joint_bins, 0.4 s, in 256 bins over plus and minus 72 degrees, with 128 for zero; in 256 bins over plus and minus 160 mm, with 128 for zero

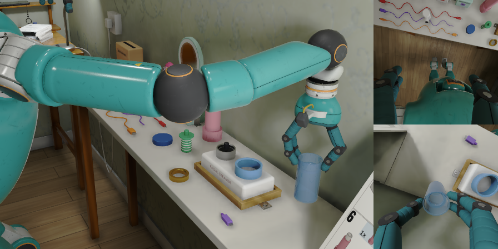R joints 74 86 -34 62 -94 98 67, 527 -583 122, 0 0 -100, -29 96 0, 43, tips 0 -30 145, 12 30 147, -12 30 146. L joints 146 64 -60 119 -44 103 9, 290 91 368, 1 0 -100, 0 -100 0, 126, tips 0 75 145, 12 -74 147, -12 -74 147. Torso joints 380. Camera -170 -1062 572, 56 72 -42, 79 -61 1

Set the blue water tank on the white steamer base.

127 139 135 160 140 137 154 57 128 129 128 128 127 128 128 127 128 128 128 128 128 128 128 128 255 128 128 128 128 128 128 128 128 128 128
